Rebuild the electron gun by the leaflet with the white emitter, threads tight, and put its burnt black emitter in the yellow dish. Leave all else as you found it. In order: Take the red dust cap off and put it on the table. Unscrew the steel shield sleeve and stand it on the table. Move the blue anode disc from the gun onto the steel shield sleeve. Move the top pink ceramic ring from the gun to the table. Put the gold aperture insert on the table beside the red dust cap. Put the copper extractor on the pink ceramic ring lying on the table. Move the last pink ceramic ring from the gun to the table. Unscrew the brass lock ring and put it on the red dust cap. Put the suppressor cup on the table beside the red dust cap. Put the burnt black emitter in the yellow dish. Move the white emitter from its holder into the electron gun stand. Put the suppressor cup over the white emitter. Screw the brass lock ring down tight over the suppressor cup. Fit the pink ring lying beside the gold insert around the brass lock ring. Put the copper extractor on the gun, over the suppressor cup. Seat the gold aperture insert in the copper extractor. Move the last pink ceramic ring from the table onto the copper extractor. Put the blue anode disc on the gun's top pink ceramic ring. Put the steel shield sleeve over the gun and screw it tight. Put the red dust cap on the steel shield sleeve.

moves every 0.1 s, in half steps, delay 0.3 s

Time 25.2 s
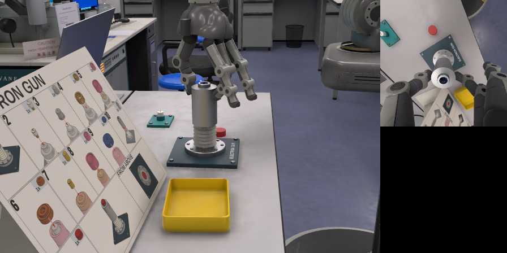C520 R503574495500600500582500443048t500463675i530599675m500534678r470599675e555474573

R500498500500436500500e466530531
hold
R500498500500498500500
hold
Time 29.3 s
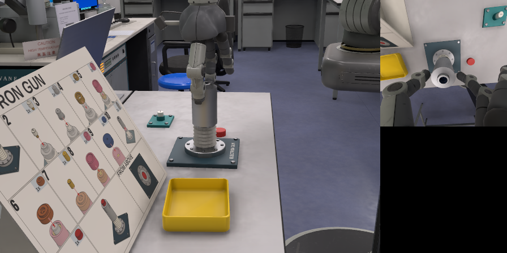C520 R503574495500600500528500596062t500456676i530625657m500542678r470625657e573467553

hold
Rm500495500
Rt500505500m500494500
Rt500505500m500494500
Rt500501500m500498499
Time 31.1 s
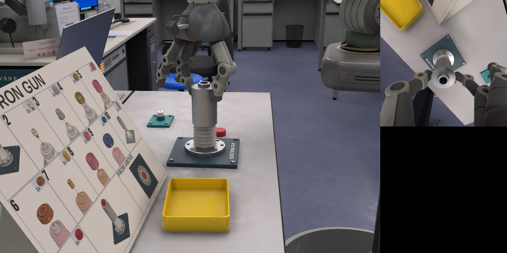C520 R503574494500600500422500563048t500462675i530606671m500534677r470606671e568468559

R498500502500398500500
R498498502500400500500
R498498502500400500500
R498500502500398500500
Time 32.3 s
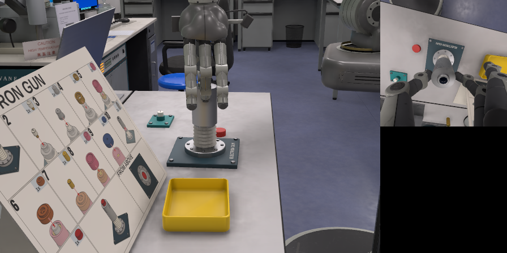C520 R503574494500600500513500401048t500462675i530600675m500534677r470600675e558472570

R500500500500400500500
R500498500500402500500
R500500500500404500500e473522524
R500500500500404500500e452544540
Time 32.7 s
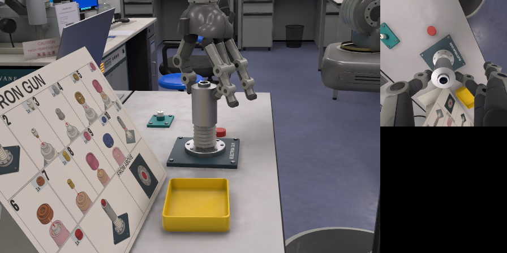C520 R503573495500600500580500440048t500463675i530600675m500534678r470600675e555475573

R500500500500430500500e457542537
R500500500500470500500
R500500498500494500500
hold
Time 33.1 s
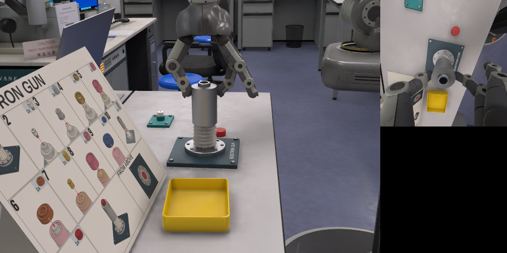C520 R503573495500600500599500511048t500462675i530600675m500534677r470600675e548480579

Ri500499500m500472491
Rt500509498m500486497
Rt500499500i500501500m500500501
Rt500498500i500501500m500501500
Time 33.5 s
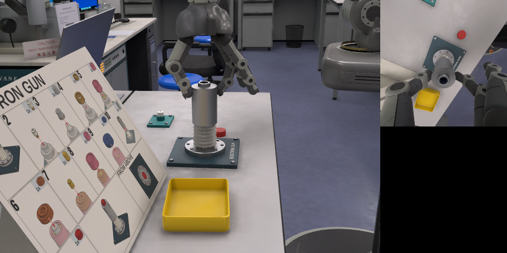C520 R503573495500600500597500524048t500463675i530600675m500534678r470600675e546483581

R502500500t500497500m500502500
R502500500500526500500t500496500m500503499e519482487
R502500500500566500500t500495500i500508495m500505500r500508495e545456461
R500498498500592500500i500516489r500514491e548456458
R498496498500598502500i500518488r500518487
R498500502500598500500i500514490r500514490
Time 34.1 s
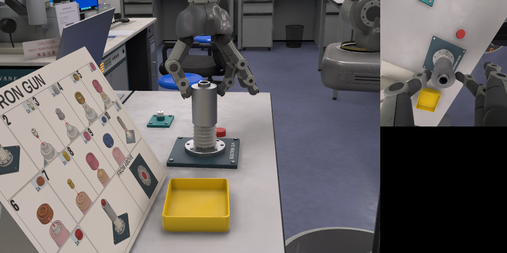C520 R503574495500600500599500516055t500459675i530600675m500537678r470600675e547481580

R500500502500600500500i500510492r500512491
R500500500500600500500r500508494
R500498500500600500500i500505496
R500500502500602500500
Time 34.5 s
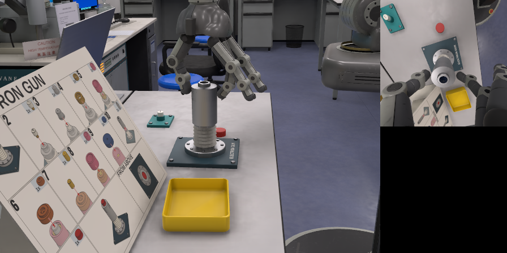C520 R503573494500600500584500446062t500456675i530619662m500541678r470616664e555474573

R500500500500602500500r500501499
R500500500500600500500
R500498502500600500500
R500498502500602500500
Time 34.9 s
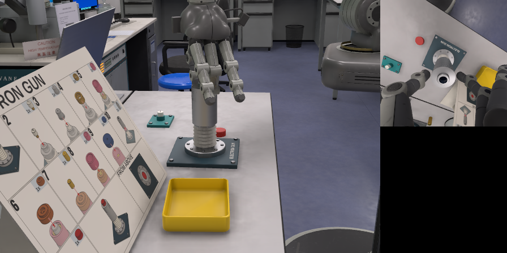C520 R503573494500600500520500402062t500456675i530623658m500541678r470624657e559472569

R500500500500602500500
R500500500500602500500
R500500502500602502500
R500498502500600502500
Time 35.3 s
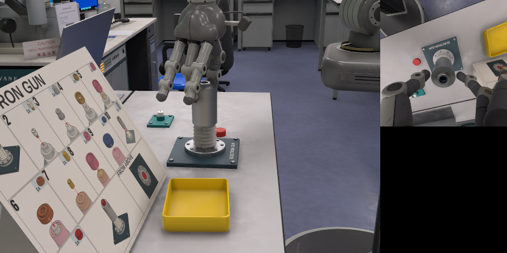C520 R503573495500600500445500417062t500456675i530625657m500541678r470624658e562470565

R500498500500600500500
R500500500500602500500e510498490
R502500500500602500500
R502500502500602500500
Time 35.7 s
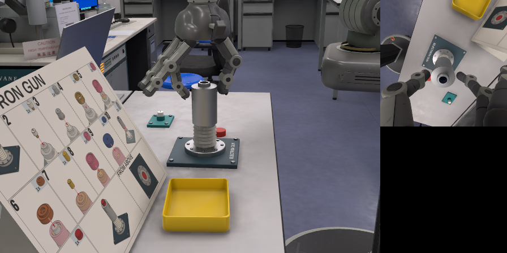C520 R503573495500600500402500481062t500456675i530625657m500541678r470623658e566468561

R500500500500600500500
R500500500500600500500
R500500502500602502500
R502500502500602502500
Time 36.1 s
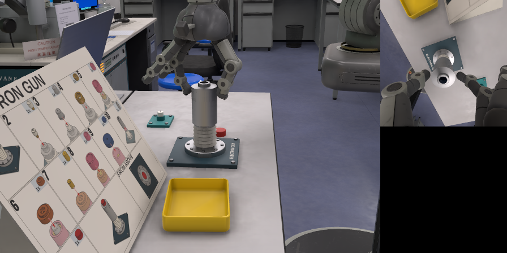C520 R503573495500600500418500557062t500456675i530625657m500542678r470623658e569468558

R502500500500602500500
R500500500500594500500
R500498500500556500500
R502498500500518500500
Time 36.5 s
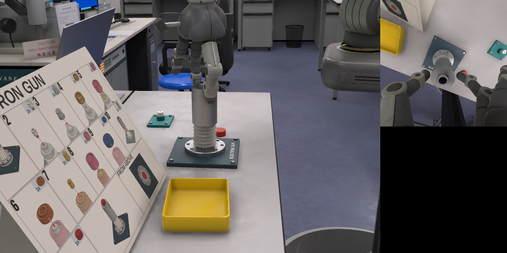C520 R503573495500600500483500598062t500456675i530625657m500542678r470623658e572467555

hold
hold
Rt500504501m500496500
Rt500505501m500495500
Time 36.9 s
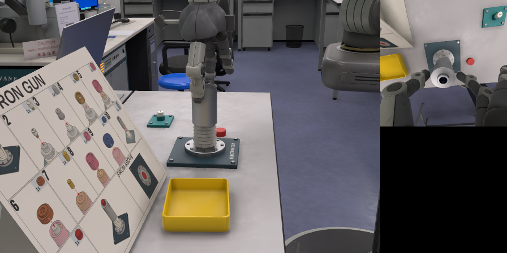C520 R503573495500600500528500596062t500456675i530625657m500542678r470623658e574467553

Rm500495500
Rt500505500m500495500
Rt500505500m500495500
Rt500501500m500495500
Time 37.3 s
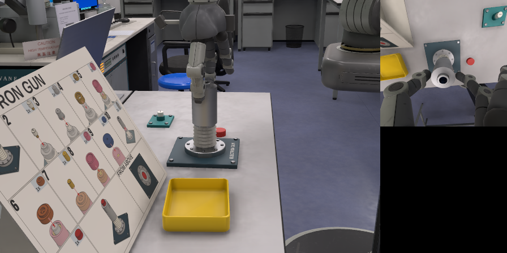C520 R503573495500600500528500596056t500459676i530625657m500538678r470623658e574467553

Rt500504499i500499501m500494499r500501499
Rt500512497i500495504m500483495r500498502
Rt500519495i500493506m500473491r500494505
Rt500520494i500493506m500471490r500491507
R500498500500492500500t500521494i500492506m500470490r500491507
R500498500500456500500i500492506r500493505
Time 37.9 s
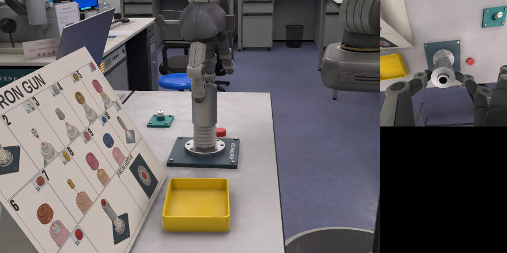C520 R503573495500600500528500596049t500462676i530624658m500534678r470623659e574467553

R500498502500418500500i500492506
R500498502500400500500i500492505r500499500
R500498502500398500500i500492505r500501499
R500498502500398500500i500493504
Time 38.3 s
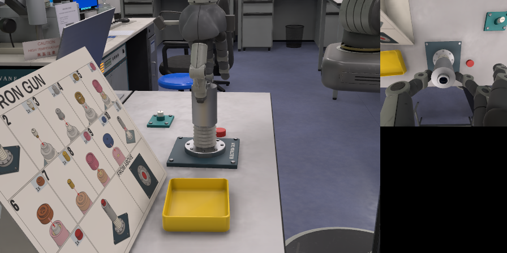C520 R503573495500600500513500599048t500463675i530614666m500534678r470609669e574467553

R500498500500398500500i500493504
R500498500500398500500
R498498502500398500500i500495502
R498498502500398500500
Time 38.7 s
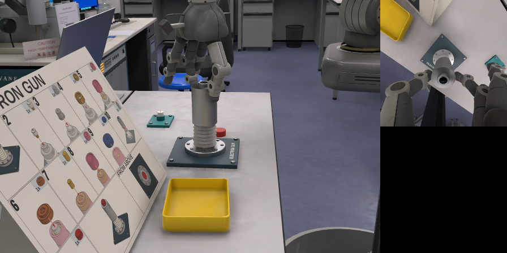C520 R503573495500600500439500580048t500463675i530605671m500534678r470603673e571467556

R500498500500398500500i500497501e480506523
R500498500500398500500i500496502
R498498500500398498500
R500498500500398498500
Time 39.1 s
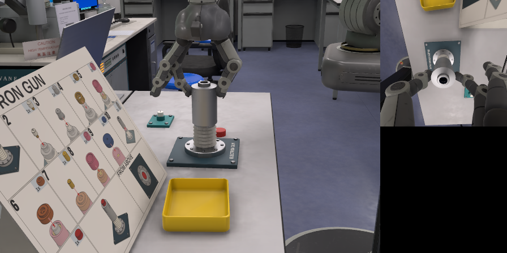C520 R503573494500600500401500513047t500463675i530598675m500534678r470603673e568468560

R500498500498398500500
R500498500500398500500
R500498500500398500500
R500498500500400500500
